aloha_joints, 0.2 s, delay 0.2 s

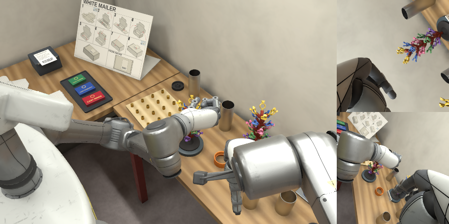R joints 81 96 -49 133 -71 64 -161, 388 -198 388, 0 0 -100, 71 70 0, 104, tips 9 -10 133, 25 112 135, 7 113 135, -11 113 131. L joints 44 14 -57 125 -34 -106 -27, 578 72 305, 71 69 -17, -69 72 5, 16, tips 15 -28 134, 17 -73 136, 7 -48 80, -11 -44 71. Torso joints 721. Base. Camera 69 -405 960, 43 56 -71, 77 -64 -3
[0.765, 0.251, -0.993, 2.186, -0.594, -1.853, -0.467, 0.15, 0.015, -0.028, 0.134, 0.017, -0.073, 0.136, 0.007, -0.048, 0.080, -0.011, -0.044, 0.071, 1.406, 1.667, -0.853, 2.326, -1.239, 1.114, -2.814, 1.00, 0.009, -0.010, 0.133, 0.025, 0.112, 0.135, 0.007, 0.113, 0.135, -0.011, 0.113, 0.131, 0.721, 0.000, 0.000, 0.000]

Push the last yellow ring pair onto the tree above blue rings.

[0.812, 0.168, -0.987, 2.121, -0.593, -1.872, -0.488, 0.16, 0.015, -0.028, 0.134, 0.016, -0.073, 0.136, 0.007, -0.048, 0.080, -0.011, -0.044, 0.071, 1.407, 1.664, -0.853, 2.328, -1.242, 1.114, -2.810, 1.00, 0.009, -0.010, 0.133, 0.025, 0.112, 0.135, 0.007, 0.113, 0.135, -0.011, 0.113, 0.131, 0.721, 0.000, 0.000, 0.000]
